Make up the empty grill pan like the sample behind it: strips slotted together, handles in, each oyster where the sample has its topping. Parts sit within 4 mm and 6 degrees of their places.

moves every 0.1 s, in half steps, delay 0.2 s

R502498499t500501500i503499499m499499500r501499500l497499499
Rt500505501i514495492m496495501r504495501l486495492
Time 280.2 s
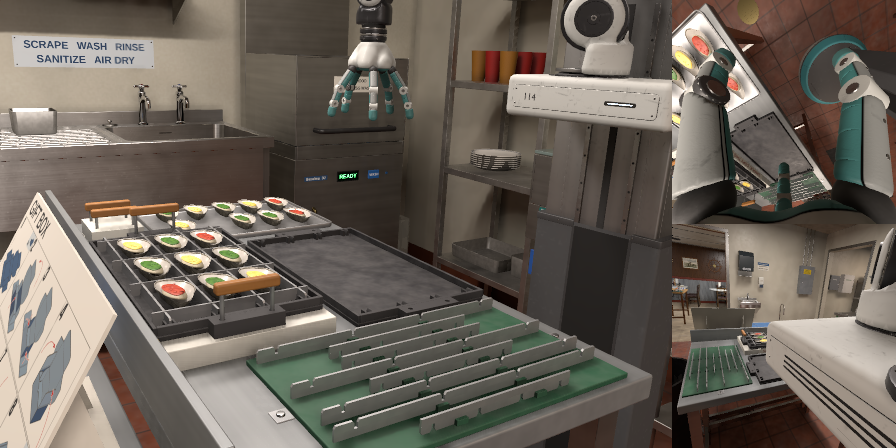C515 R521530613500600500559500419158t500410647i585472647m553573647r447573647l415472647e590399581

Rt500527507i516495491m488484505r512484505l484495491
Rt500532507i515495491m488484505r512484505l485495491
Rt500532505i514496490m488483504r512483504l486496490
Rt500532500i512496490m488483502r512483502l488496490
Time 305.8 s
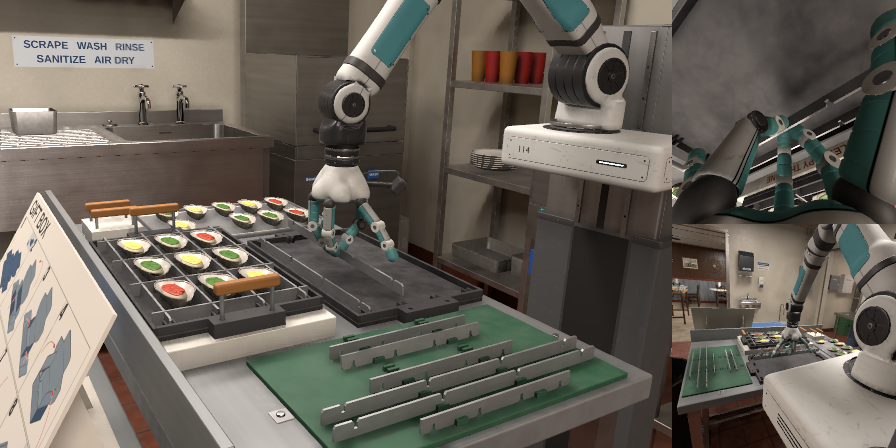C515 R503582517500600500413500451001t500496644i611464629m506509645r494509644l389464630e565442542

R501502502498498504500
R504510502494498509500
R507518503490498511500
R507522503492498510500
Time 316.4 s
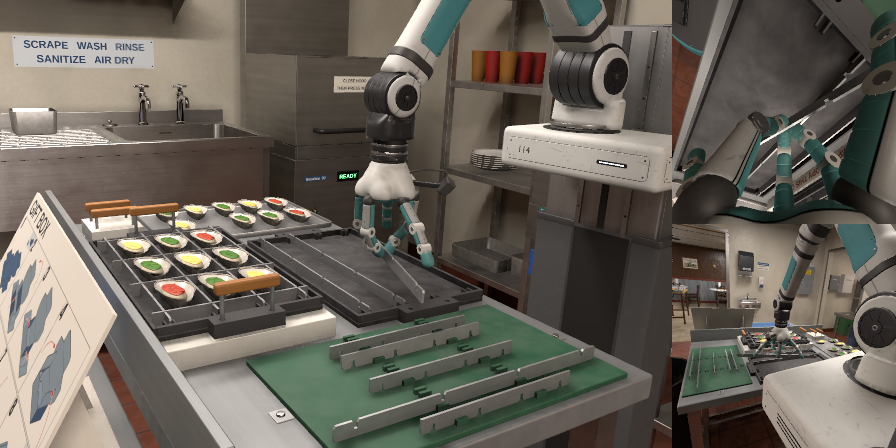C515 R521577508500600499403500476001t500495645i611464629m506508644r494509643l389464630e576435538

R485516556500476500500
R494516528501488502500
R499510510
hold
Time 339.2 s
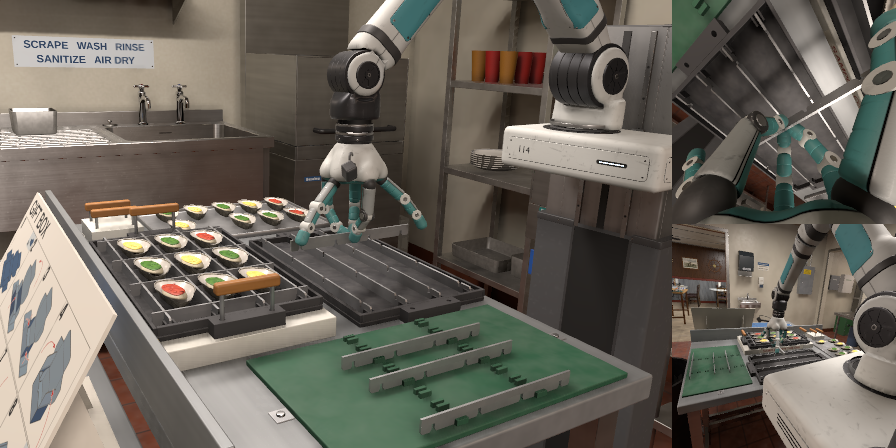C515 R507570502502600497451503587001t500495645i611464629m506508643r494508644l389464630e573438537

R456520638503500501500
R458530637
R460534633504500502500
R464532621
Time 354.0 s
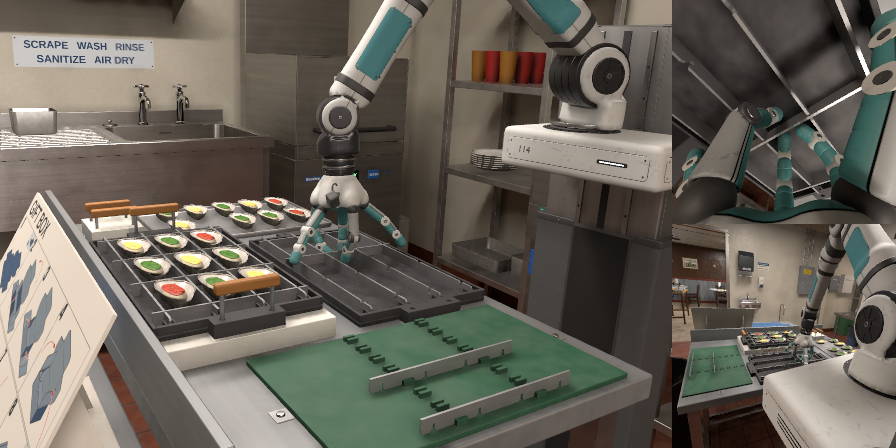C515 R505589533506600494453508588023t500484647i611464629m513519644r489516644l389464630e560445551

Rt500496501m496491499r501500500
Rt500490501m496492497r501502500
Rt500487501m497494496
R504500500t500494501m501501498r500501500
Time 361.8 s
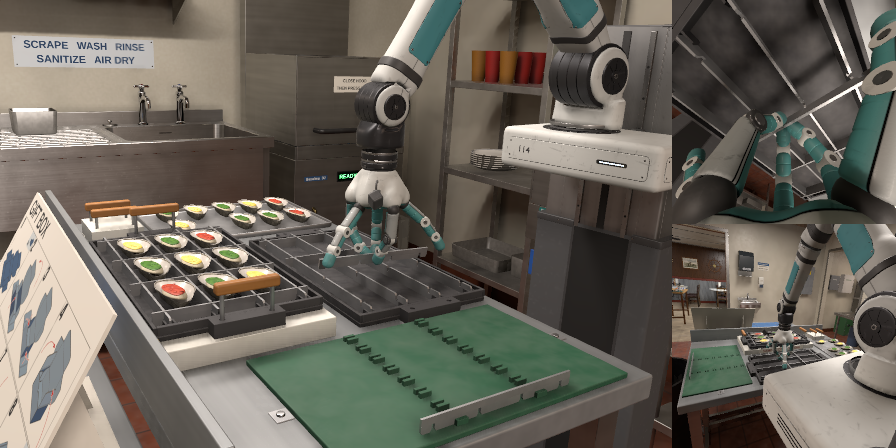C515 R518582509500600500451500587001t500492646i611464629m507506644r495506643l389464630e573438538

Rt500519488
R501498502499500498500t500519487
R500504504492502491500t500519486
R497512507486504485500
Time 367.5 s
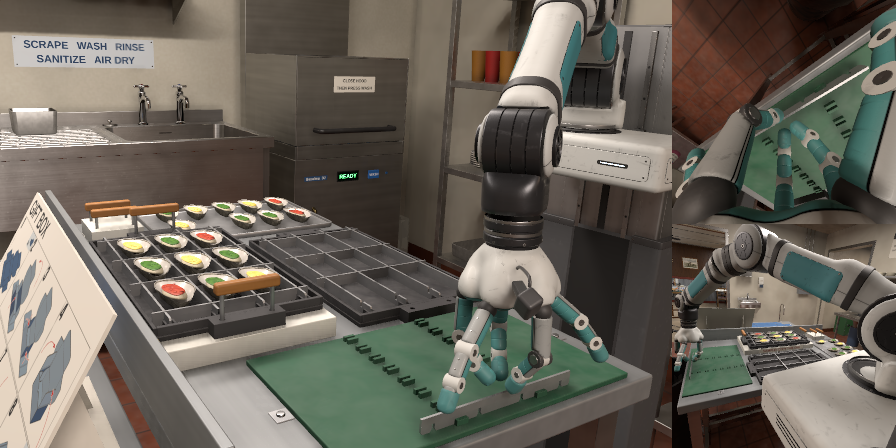C515 R546582407503600496451505587015t500486647i611464629m509513646r491513647l389464630e585474492

hold
R500502504
R500510504
R500522504
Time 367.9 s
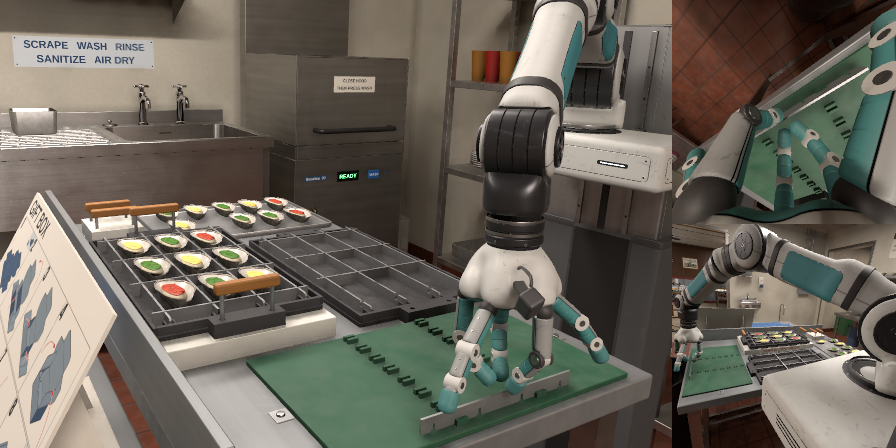C515 R546582407503600495451505587015t500486647i611464629m509513646r491513647l389464630e586473492

R499528503
R499522503
R499514503
hold
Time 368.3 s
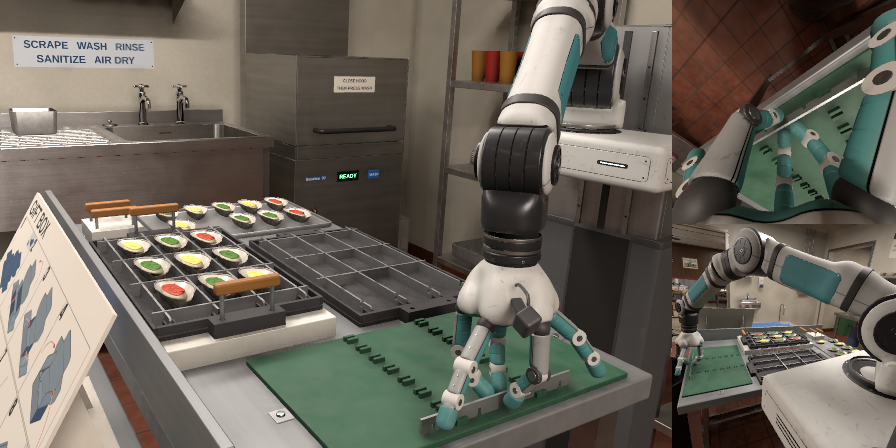C515 R546588407503600496451505587015t500486647i611464629m509513646r491513647l389464630e585476491

Rr499500500
Rm501501501r499500501
Rr498500501
Rt500510498
Rm491487492r509487492
Rm490486490r510486490
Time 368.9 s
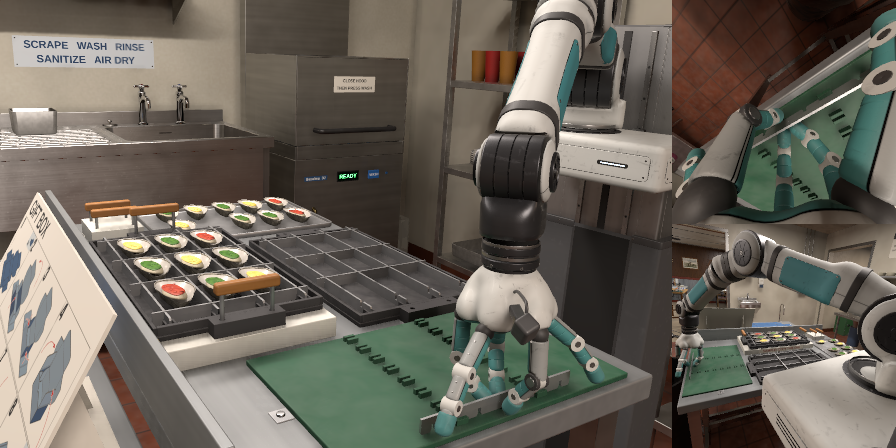C515 R546589407503600496451505587014t500486647i611464629m509513646r491513646l389464630e585477491

Rr509488491
Rt500506497
Rt500510494
Rt500513492
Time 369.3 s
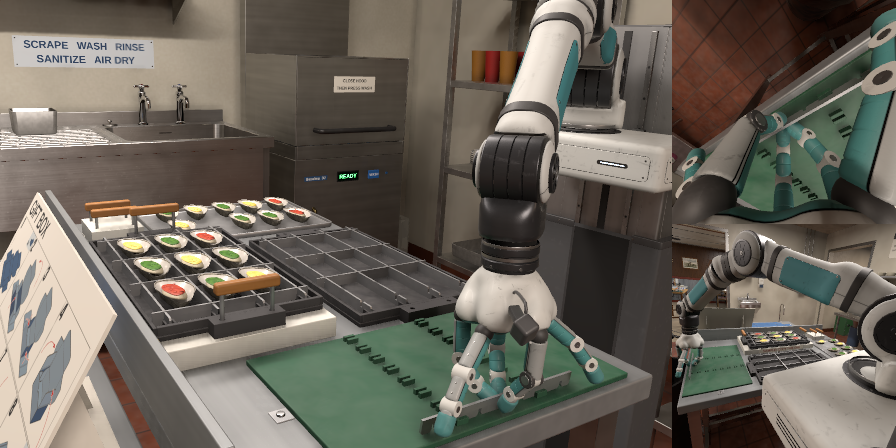C515 R546589407503600496451505587001t500492647i611464629m506507643r494507643l389464630e585477491

Rt500515491
Rt500516490
Rt500517489
Rt500517488
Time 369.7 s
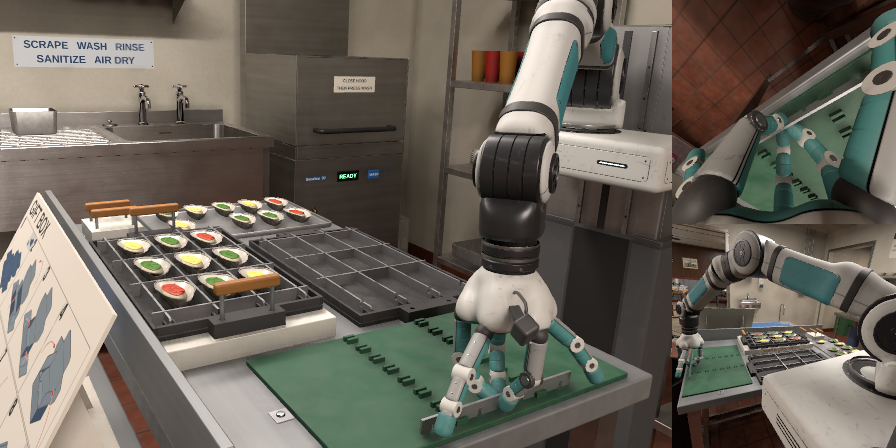C515 R546589407503600496451505587001t500493646i611464629m506507643r494507643l389464630e585477491

Rt500517488r506491493
Rt500518488m494491493
hold
hold
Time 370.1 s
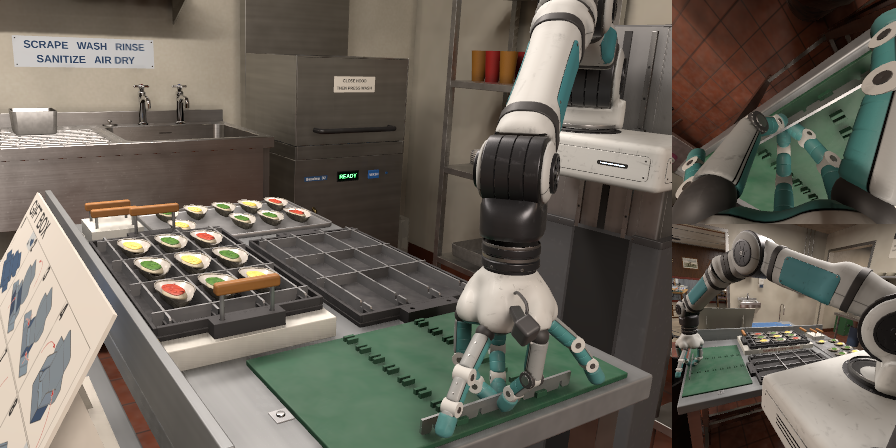C515 R546589407503600495451505587001t500494645i611464629m506508644r494508644l389464630e585477490

R500498504
hold
R499496506
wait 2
R500488504
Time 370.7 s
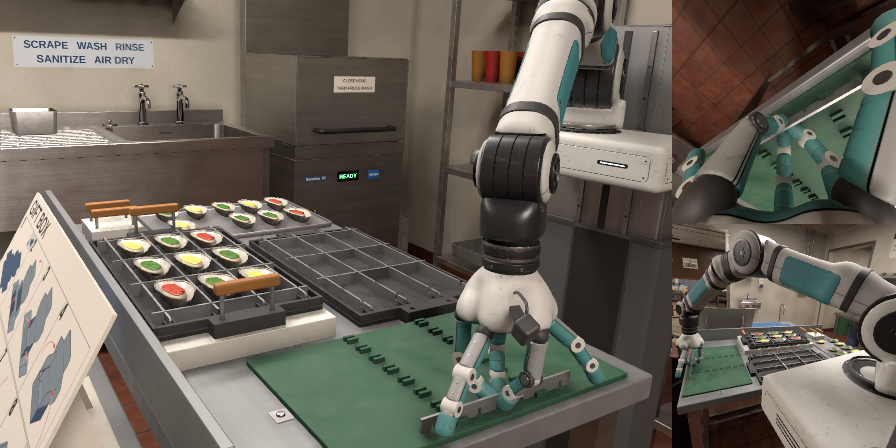C515 R546589407503600495451505587001t500495646i611464629m506508644r494508644l389464630e585477491

R500476504
R500460504
R499452510
R496462524
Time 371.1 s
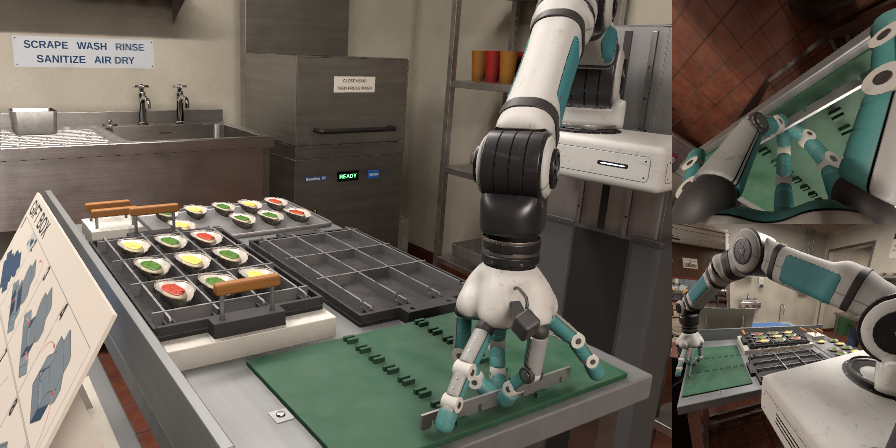C515 R546587407503600495451505587001t500495646i611464629m506508644r494508644l389464630e585476491

R492478545
R486490579503500501500
R479494610
R475496633503500501500
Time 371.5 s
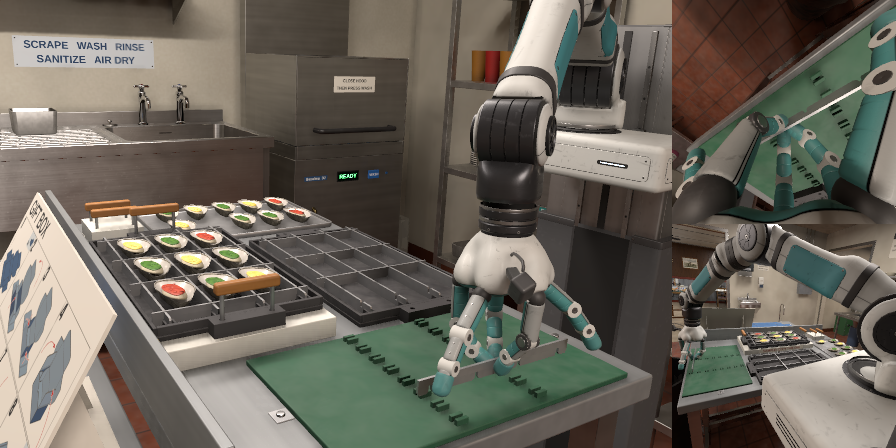C515 R545580412502600495451505587001t500495645i611464629m506508644r494508644l389464630e585468495

R472498644
R471498647504500502500
R471498647
R473498646504500502500
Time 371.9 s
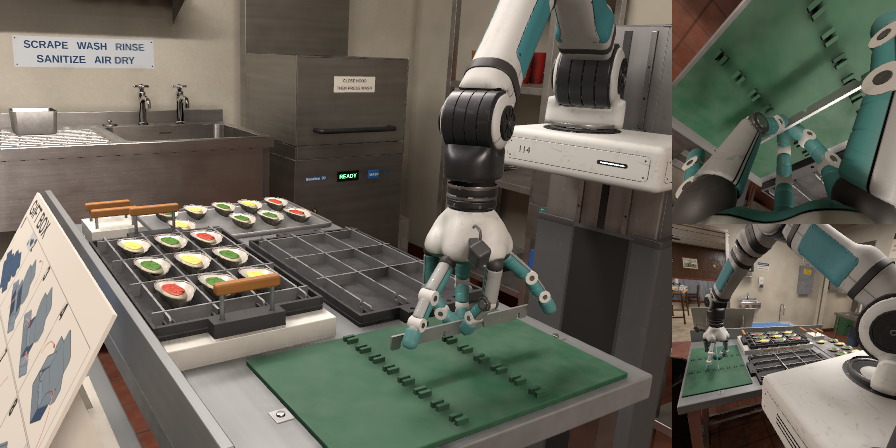C515 R540580439502600497451504587001t500495645i611464629m506508644r494508644l389464630e583452507

R474498641
R478498617503500501500
R483498590
R488504557503500501500
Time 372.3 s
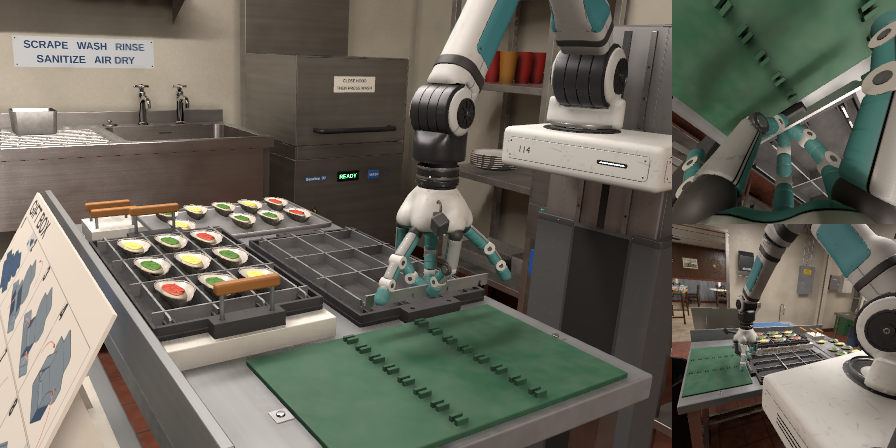C515 R535580471500600498451502587001t500495645i611464629m506508644r494508644l389464630e581441521

R495508529
R497506511
R500500504
hold
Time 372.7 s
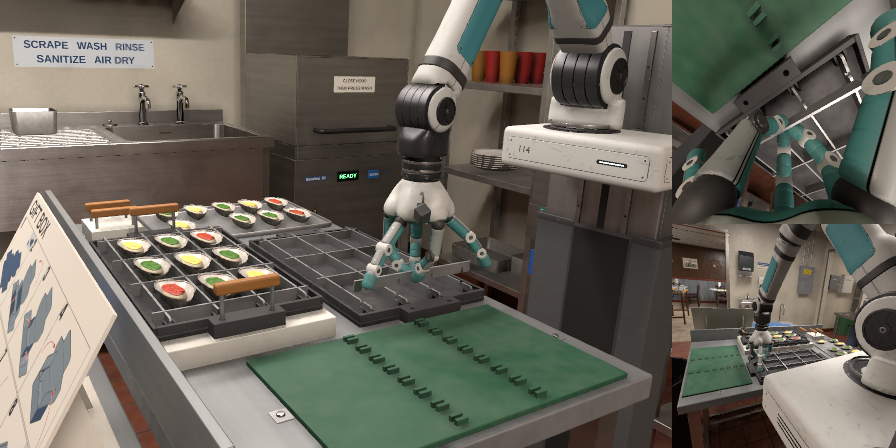C515 R532581484500600499451501587001t500495645i611464629m506508644r494508644l389464630e580438527

hold
R501504502496500498500
R500512500492500495500
R500520500492502495500
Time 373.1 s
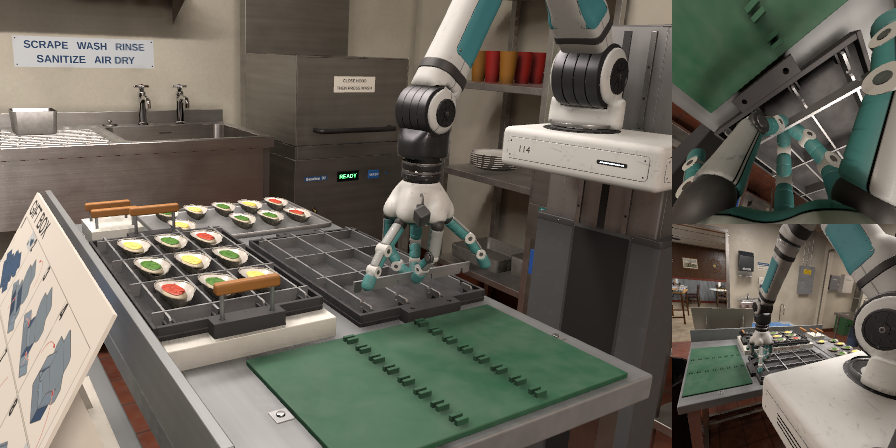C515 R532581484500600499451501587001t500495645i611464629m506508644r494508644l389464630e579438527

R500522500493502497500
R499522503
R500520504
R501514502
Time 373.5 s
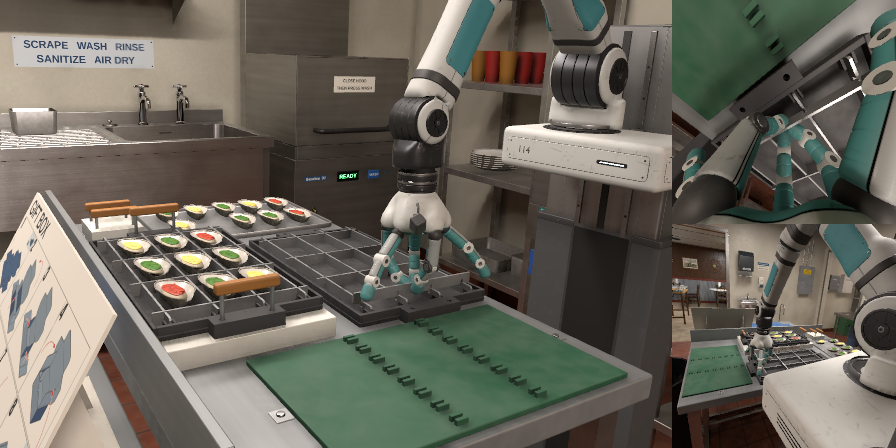C515 R532586484503600494451506587001t500495645i611464629m506508644r494508644l389464630e577441526

R501508502
hold
hold
hold
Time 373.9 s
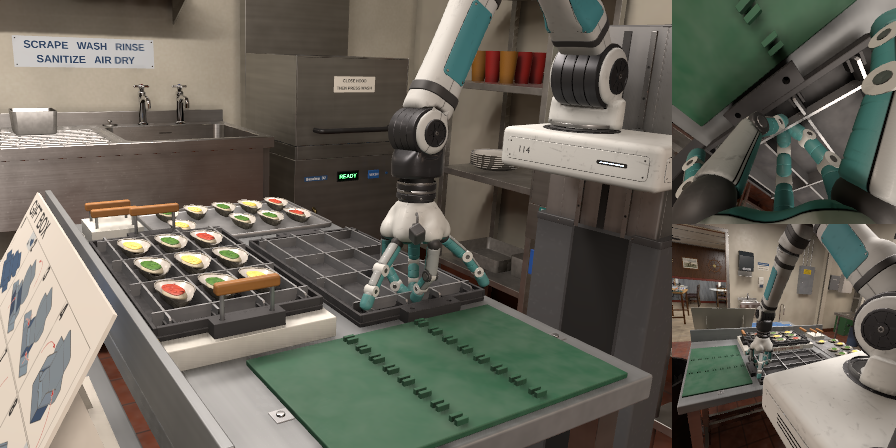C515 R532589484503600494451506587001t500495645i611464629m506508644r494508644l389464630e575443525

hold
hold
hold
R501500502
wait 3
Rt500489500m505507500r495507500
hold
Rt500489500
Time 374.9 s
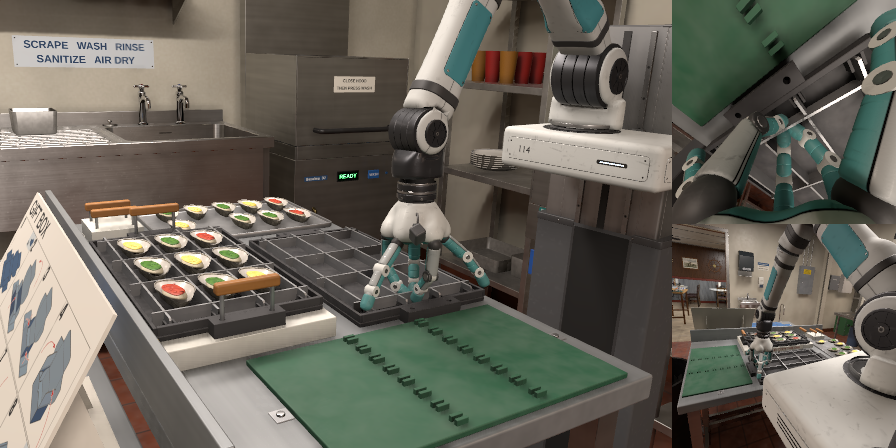C515 R532589484503600494451506587001t500495645i611464629m506508644r494508644l389464630e575443525

Rt500493501m504506501r496506501
Rt500499501m501501502r499501502
Rt500503502r501499502
Rt500506502m499498501
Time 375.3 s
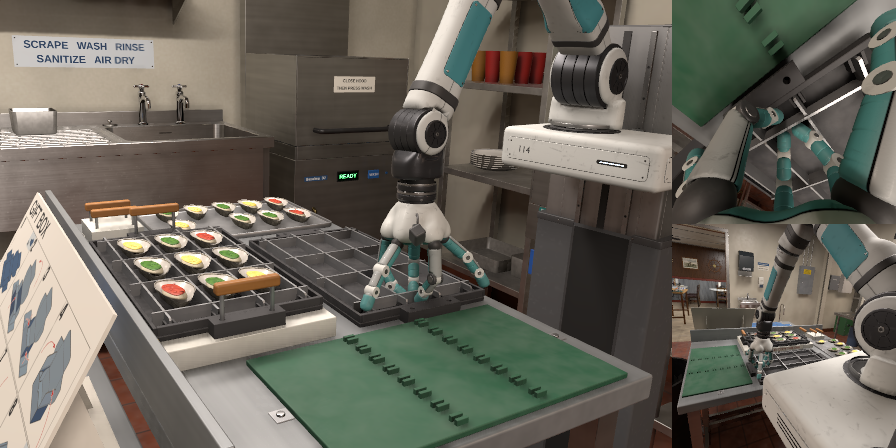C515 R532589484503600494451506587020t500485645i611464629m511516644r489516644l389464630e575443525

Rm498497501r503497501
Rt500501500r503496500
Rm499499500r503495500
Rt500497499r503495498
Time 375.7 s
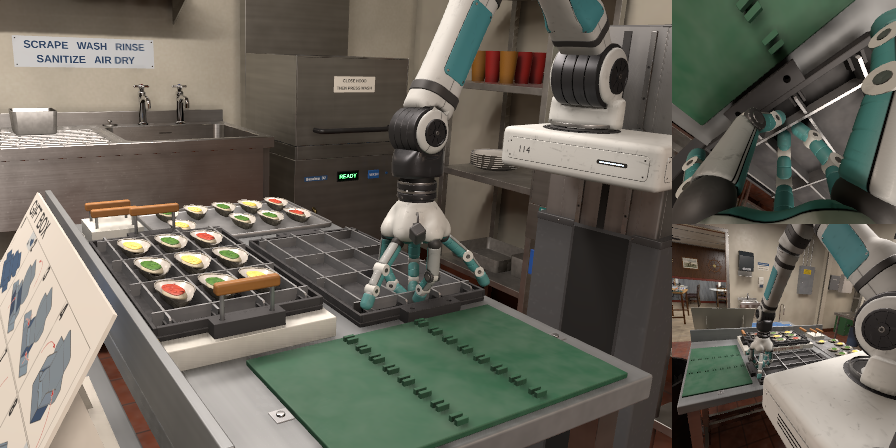C515 R532589484503600495451506587014t500490647i611464629m510514645r490515646l389464630e575443525

Rr503495497
Rt500499500m501501500r501497497
R501492502r499501498
R502480503m503501500r497503500
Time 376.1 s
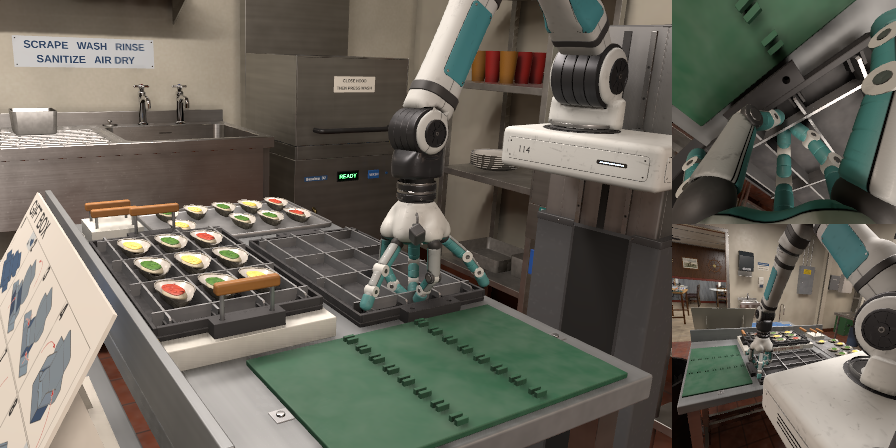C515 R532589484503600495451506587012t500487646i611464629m509514645r492510644l389464630e575443525

R502456503500496500500r496506502
R499434503500492500500m500500501r498503503
R499422503500476500500t500499500m499499501
R499420503501458502500
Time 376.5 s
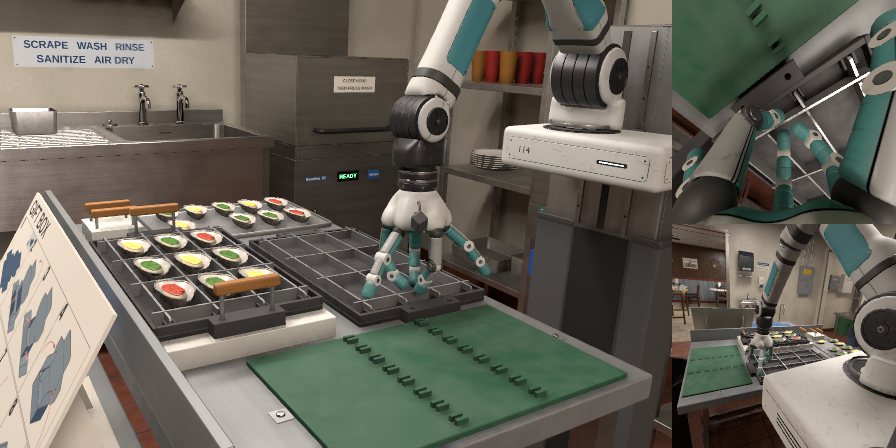C515 R532583484503600495450506586016t500487646i611464629m511514645r490514644l389464630e577440527

R501428502503434501500m499499501r501499501
R500442500503416501500
R498464501502406503500
R499484503500402504500r501499500
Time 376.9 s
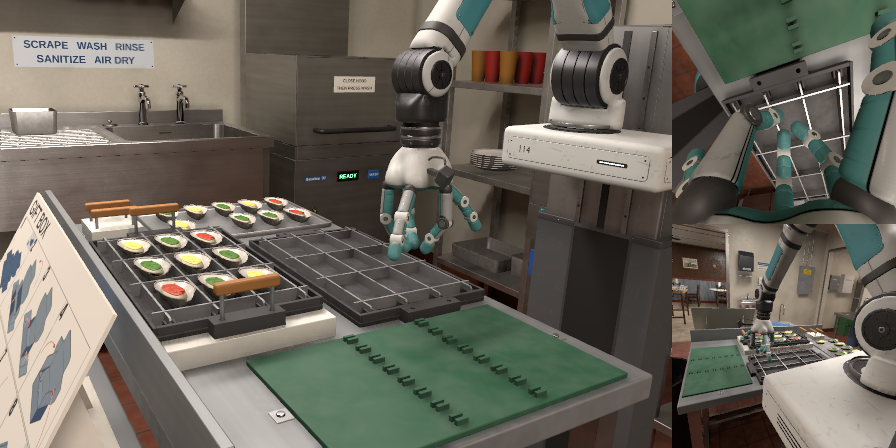C515 R532567484504600497421505561016t500486646i611464629m510514646r489514646l389464630e584433533

R501496502500400504500
R501500502500404504500
R502506503499418503500
R502510503499436503500
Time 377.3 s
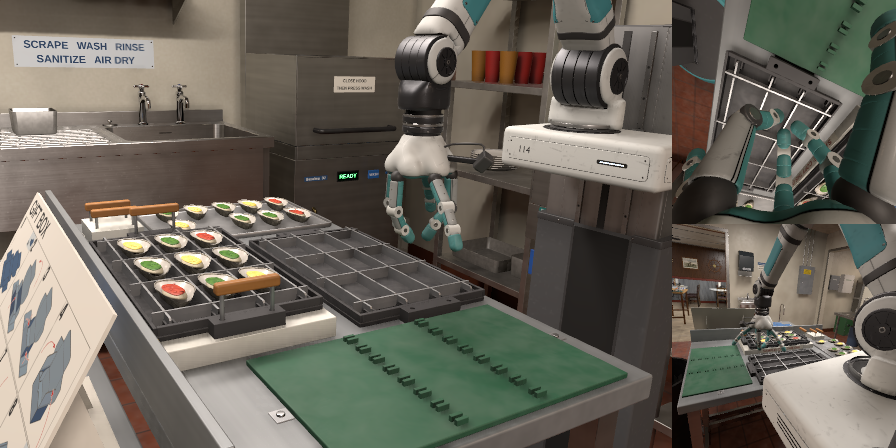C515 R532564484502600500400502492015t500486646i611464629m510513647r490513647l389464630e587431533

R500516504501460502500
R499518503500480500500
hold
R501502502
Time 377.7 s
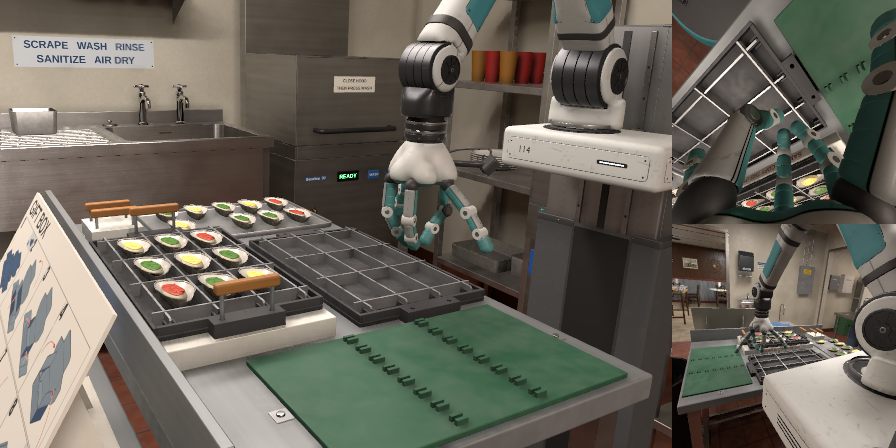C515 R532567484500600501412500453015t500486646i611464629m510513647r490513647l389464630e586432532

hold
hold
hold
B500495500
B501485500
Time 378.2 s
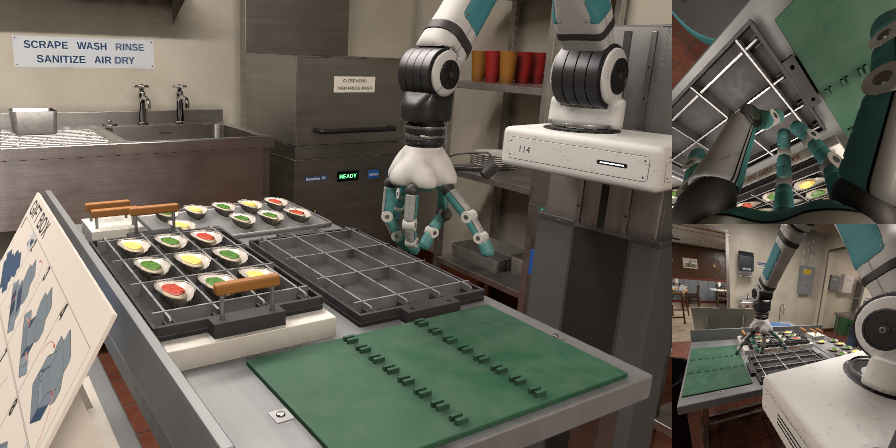C515 R532568484500600500413500451015t500486646i611464629m510513647r490513647l389464630e585433532

B502474500
B503464500
B504455500
B504447500
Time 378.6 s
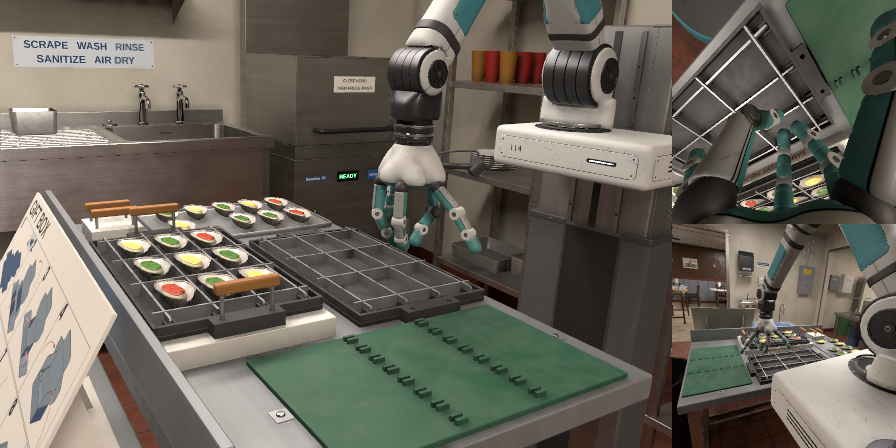C515 R527568489500600500413500451015t500486646i611464629m510513647r490513647l389464630e581433536

B504442499
B505437499
B505434500
B505433500
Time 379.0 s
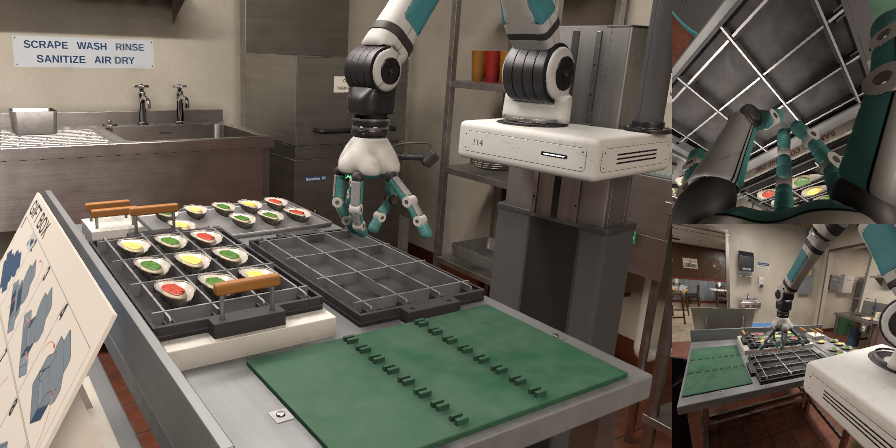C515 R512568508500600500412500452015t500486646i611464629m510513647r490513647l389464630e567433553

B505434499
B505436499
B504439500
B504445500
